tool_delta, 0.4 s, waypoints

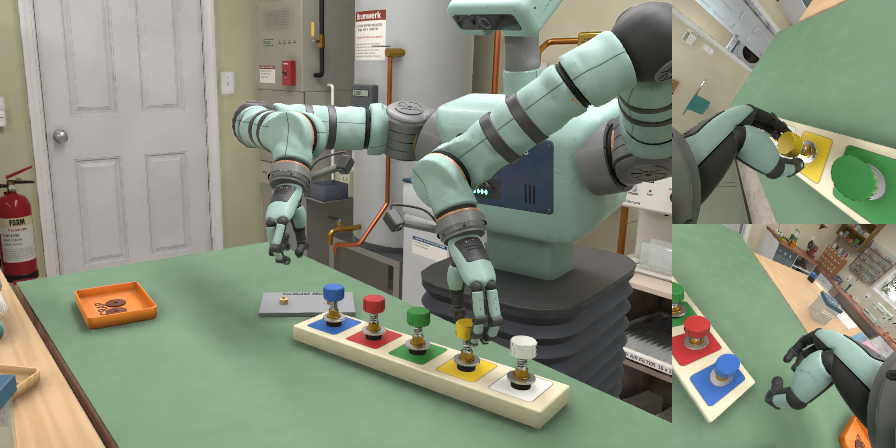R -62 284 942, 16 98 -7, -43 0 -90, 15, tips 14 20 91, 14 59 92, 5 37 62. L 169 325 788, 1 100 2, -34 -1 94, 32, tips 13 -17 104, 20 -62 105, 5 -62 105. Base. Camera 1263, 0 23 97, 100 0 0

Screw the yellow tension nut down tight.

R498499499500500500501t500499500i500500500m500500500 L504499493502502445491t500496500i500505500m500505500 B500500500
